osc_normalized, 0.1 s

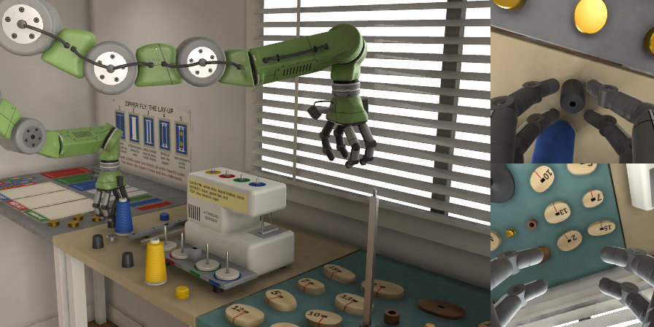R 642 -528 332, 10 0 -99, 34 94 4, 54, tips 18 -35 135, 18 35 134, -18 35 135, -18 -35 135. L 526 294 38, 0 0 -100, 97 25 0, 27, tips 18 21 147, 18 -21 147, -18 -21 147, -18 21 147. Base. Camera -379 -1277 606, 67 71 -22, 73 -69 1

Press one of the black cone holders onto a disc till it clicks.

[0.000, 0.000, 0.000, 0.000, 0.000, 0.000, 0.15, 0.000, 0.000, 0.000, 0.000, 0.000, 0.000, 0.000, 0.000, 0.000, 0.000, 0.000, 0.000, 0.000, 0.000, -0.012, 0.000, 0.000, 0.000, 0.57, 0.000, 0.000, 0.000, 0.000, 0.000, 0.000, 0.000, 0.000, 0.000, 0.000, 0.000, 0.000, 0.000, 0.000, 0.000]
